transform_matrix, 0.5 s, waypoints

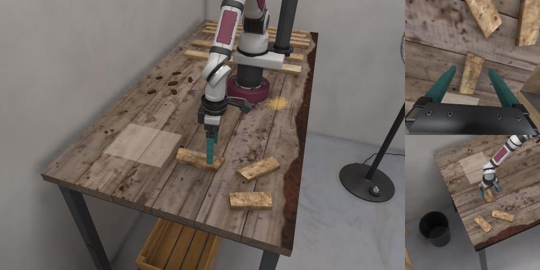R 446 -10 60, 1 -1 -100, 99 16 1, 80. Camera 1047 169 624, -73 -26 -63, -33 94 0
matrix: -0.157 0.988 0.010 0.446 0.988 0.157 -0.007 -0.010 -0.009 0.009 -1.000 0.060; gripper: 0.080

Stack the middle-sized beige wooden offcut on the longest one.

matrix: -0.672 0.741 0.002 0.431 0.741 0.672 0.000 0.112 -0.001 0.001 -1.000 0.051
